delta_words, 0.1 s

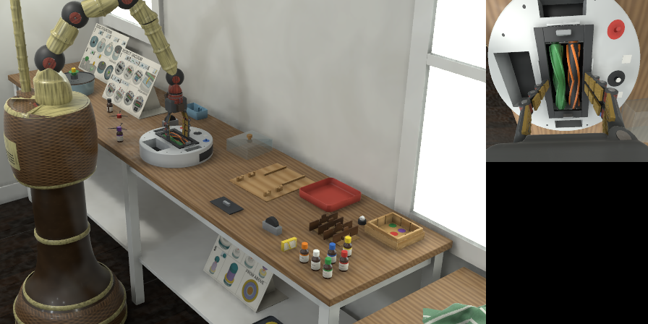R -301 1307 3117, 0 100 0, 80 0 59, 82. Base. Camera 1400, 0 42 91, 100 0 0

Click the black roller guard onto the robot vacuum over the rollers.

R left 2 down 11 tipaway 0 close 2
